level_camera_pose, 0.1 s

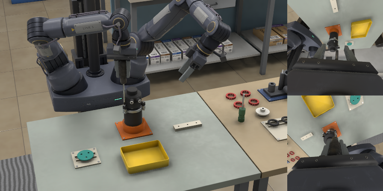R -96 862 1579, 0 100 0, -100 0 6, 29. L 134 877 1595, -57 82 3, -5 0 -100, 61. Base. Camera 1146, -1 52 85, 100 2 0
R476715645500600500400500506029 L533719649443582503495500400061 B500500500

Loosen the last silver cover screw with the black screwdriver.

R476716645500600500400500504019
